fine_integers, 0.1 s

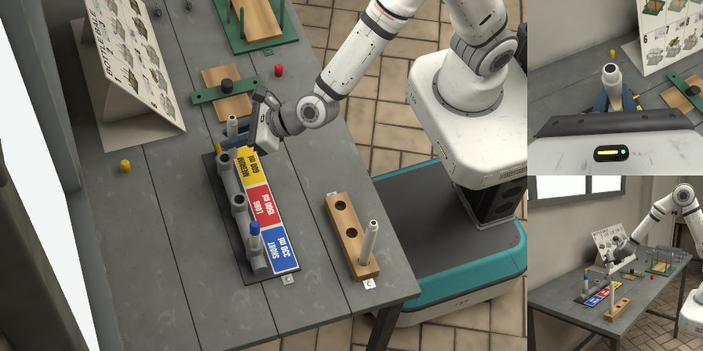R 650 15 154, 72 -35 -60, -43 -90 1, 21. Base. Camera 937 976 1617, -19 -49 -85, -94 34 1
64952,1492,15421,25799,-5815,12809,2061,0,0,0

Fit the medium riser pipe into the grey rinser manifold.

66255,-47,14395,25745,-5920,12780,0,2,0,-3
